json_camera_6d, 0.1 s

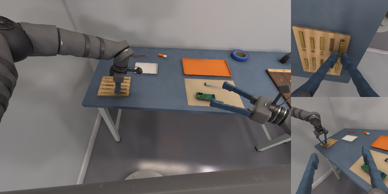R 300 -13 539, -75 -40 52, 66 -52 55, 124. L -153 -39 743, -23 57 79, -3 81 -59, 8. Camera 617, 0 -59 -81
{"right": {"position": [0.300, -0.013, 0.539], "rotation": [-0.051, -0.751, -0.659, 0.655, -0.523, 0.545], "gripper": 0.124}, "left": {"position": [-0.153, -0.039, 0.743], "rotation": [0.973, 0.160, 0.169, -0.031, 0.808, -0.588], "gripper": 0.008}}

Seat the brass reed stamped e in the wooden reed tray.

{"right": {"position": [0.300, -0.013, 0.539], "rotation": [-0.051, -0.751, -0.659, 0.655, -0.523, 0.545], "gripper": 0.124}, "left": {"position": [-0.153, -0.036, 0.748], "rotation": [0.973, 0.155, 0.172, -0.025, 0.809, -0.588], "gripper": 0.008}}
